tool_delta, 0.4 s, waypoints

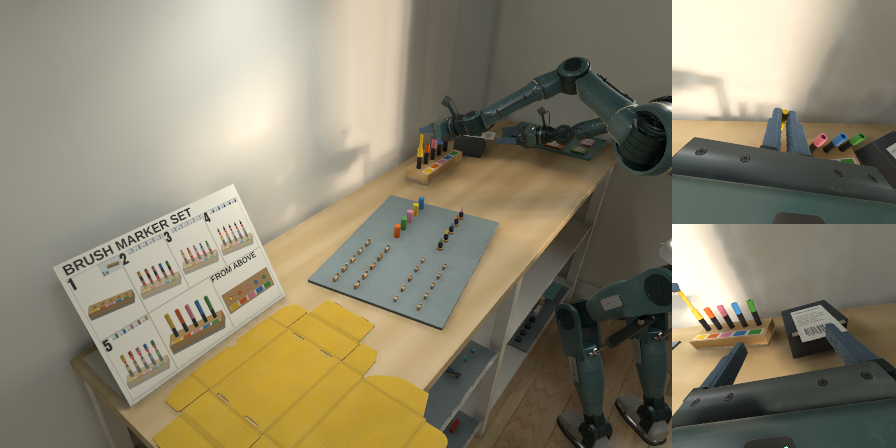R 613 687 1720, -87 18 45, 46 0 89, 110. L 297 607 1574, -58 37 73, 78 1 62, 9. Base. Camera 795, 0 53 85, 100 0 0

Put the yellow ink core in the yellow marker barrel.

R500500500 L476500510501499499491
